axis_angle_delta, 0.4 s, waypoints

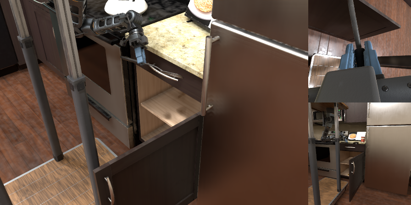R 424 -229 788, -36 -69 -62, -70 -24 67, 18. Camera -370 -1292 1518, 51 63 -59, 76 -64 -3

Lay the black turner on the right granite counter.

position: 8.3 4.3 5.0; rotation: -0.30 -0.90 -0.32 16.0; gripper: 0.0
